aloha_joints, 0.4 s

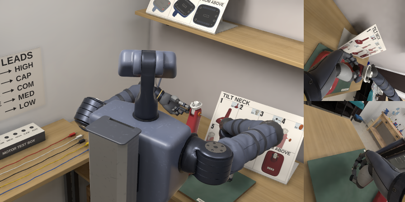R joints 85 16 -115 69 -70 97 23, 486 -148 45, 0 0 -100, -88 -47 0, 3, tips 17 34 106, 19 59 107, 6 44 64, -10 42 58, -22 41 52. L joints 43 38 -32 85 102 -64 74, 594 114 247, -19 -98 1, -69 14 71, 17, tips 15 -31 123, 24 -63 125, 6 -63 125, -10 -43 56, -22 -42 51. Torso joints 656. Base. Camera -828 -550 1110, 75 46 -47, 54 -84 5
[0.750, 0.667, -0.562, 1.483, 1.784, -1.125, 1.286, 0.18, 0.015, -0.031, 0.123, 0.024, -0.063, 0.125, 0.006, -0.063, 0.125, -0.010, -0.043, 0.056, -0.022, -0.042, 0.051, 1.480, 0.276, -2.013, 1.211, -1.218, 1.696, 0.397, 0.03, 0.017, 0.034, 0.106, 0.019, 0.059, 0.107, 0.006, 0.044, 0.064, -0.010, 0.042, 0.058, -0.022, 0.041, 0.052, 0.656, 0.000, 0.000, 0.000]

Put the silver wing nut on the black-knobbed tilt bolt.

[0.750, 0.666, -0.563, 1.483, 1.783, -1.124, 1.286, 0.02, 0.017, -0.048, 0.118, 0.023, -0.054, 0.122, 0.006, -0.054, 0.121, -0.010, -0.044, 0.055, -0.021, -0.042, 0.051, 1.520, 0.353, -1.947, 1.314, -1.218, 1.617, 0.344, 0.00, 0.017, 0.037, 0.104, 0.018, 0.057, 0.106, 0.007, 0.045, 0.064, -0.010, 0.041, 0.058, -0.021, 0.041, 0.052, 0.656, 0.000, 0.000, 0.000]
